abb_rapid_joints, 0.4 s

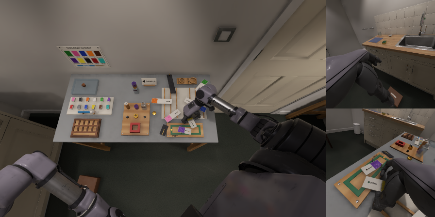R joints -14 32 92 70 -79 -59, 258 -344 18, -36 11 -93, 50 86 -9, 28, tips 16 17 108, 24 76 110, 5 44 74, -11 40 66, -27 38 59. L joints 20 -1 105 -47 -100 85, 509 394 335, 40 14 -91, 12 -99 -10, 96, tips 15 12 123, 26 -105 124, 5 -106 125, -16 -106 122, -40 -102 103. Torso joints 730. Base. Camera 200 -40 887, 26 -26 -93, -71 -71 0
T_ROB_R: MoveAbsJ [-14.2,31.9,92.3,70.0,-78.6,-58.7], vmax, fine, tool0;
T_ROB_R: g_MoveTo 28.4;
T_ROB_R: Set_thumb [15.5,16.5,108.3];
T_ROB_R: Set_index [23.6,76.2,109.6];
T_ROB_R: Set_middle [5.0,43.6,74.0];
T_ROB_R: Set_ring [-11.3,39.7,65.6];
T_ROB_R: Set_little [-27.1,37.7,59.4];
T_ROB_L: MoveAbsJ [19.8,-0.8,104.7,-46.6,-100.1,85.5], vmax, fine, tool0;
T_ROB_L: g_MoveTo 96.0;
T_ROB_L: Set_thumb [15.0,12.0,123.1];
T_ROB_L: Set_index [25.9,-105.4,124.4];
T_ROB_L: Set_middle [5.0,-106.2,125.3];
T_ROB_L: Set_ring [-16.1,-106.4,121.7];
T_ROB_L: Set_little [-39.7,-102.0,103.2];
Set_torso [729.6];
Set_base [0.0,0.0,0.0];

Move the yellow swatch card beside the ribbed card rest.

T_ROB_R: MoveAbsJ [-13.5,30.4,90.1,68.6,-78.1,-60.5], vmax, fine, tool0;
T_ROB_R: g_MoveTo 28.3;
T_ROB_R: Set_thumb [15.0,16.3,108.5];
T_ROB_R: Set_index [23.5,75.5,110.3];
T_ROB_R: Set_middle [5.0,43.7,73.5];
T_ROB_R: Set_ring [-11.4,39.7,65.7];
T_ROB_R: Set_little [-26.9,37.7,58.8];
T_ROB_L: MoveAbsJ [19.8,-0.7,104.7,-46.5,-100.1,85.5], vmax, fine, tool0;
Set_base [0.1,0.1,0.0];
